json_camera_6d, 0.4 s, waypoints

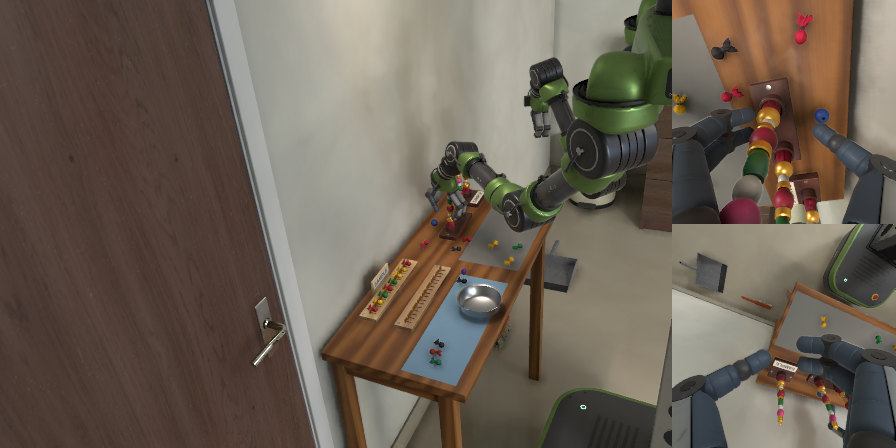R 649 -288 1959, 14 85 51, -4 52 -86, 25, tips 0 -21 129, 12 20 131, -12 20 130. L 349 -34 1932, 15 85 51, -68 -29 67, 60, tips 0 39 137, 12 -38 138, -12 -38 138. Base. Camera 1880, -15 -85 -51
{"right": {"position": [0.649, -0.288, 1.959], "rotation": [0.989, -0.100, -0.109, -0.043, 0.515, -0.856], "gripper": 0.025, "thumb": [0.000, -0.021, 0.129], "index": [0.012, 0.020, 0.131], "middle": [-0.012, 0.020, 0.130]}, "left": {"position": [0.349, -0.034, 1.932], "rotation": [-0.714, 0.452, -0.535, -0.683, -0.286, 0.672], "gripper": 0.060, "thumb": [0.000, 0.039, 0.137], "index": [0.012, -0.038, 0.138], "middle": [-0.012, -0.038, 0.138]}, "base": [0.000, 0.000, 0.000]}

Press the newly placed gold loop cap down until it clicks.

{"right": {"position": [0.648, -0.288, 1.961], "rotation": [0.989, -0.101, -0.110, -0.043, 0.514, -0.857], "gripper": 0.024, "thumb": [0.000, -0.021, 0.130], "index": [0.012, 0.020, 0.131], "middle": [-0.012, 0.020, 0.130]}, "left": {"position": [0.347, -0.041, 1.926], "rotation": [-0.715, 0.446, -0.538, -0.684, -0.287, 0.670], "gripper": 0.060, "thumb": [0.000, 0.039, 0.137], "index": [0.012, -0.038, 0.138], "middle": [-0.012, -0.038, 0.139]}, "base": [0.000, 0.000, 0.000]}
